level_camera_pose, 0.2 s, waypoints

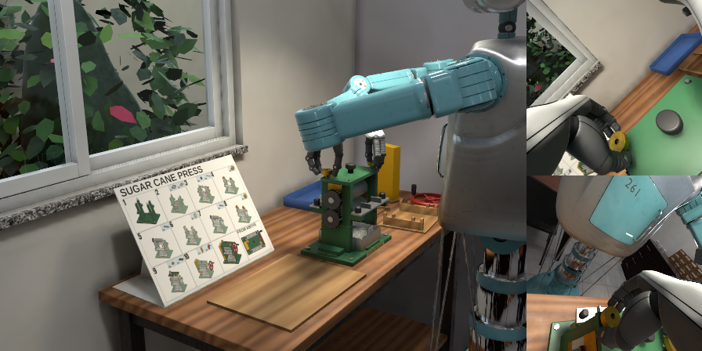R 305 412 1650, 0 100 -1, 23 -1 -97, 35, tips 15 22 124, 21 71 125, 4 72 125. L 163 410 1568, 1 100 0, 77 -1 -64, 35, tips 16 -22 124, 21 -72 125, 4 -72 125. Base. Camera 647, -1 26 97, 100 2 0
R576603663500600499523499403035t500500500i500500500m500500500 L541603642501600500577499436035t500500500i500500500m500500500 B500500500

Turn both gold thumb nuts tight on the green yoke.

R576603663500600500558500419025t500505500i500496500m500495500 L541603642500600500595500469025t499495500i500505500m500505500
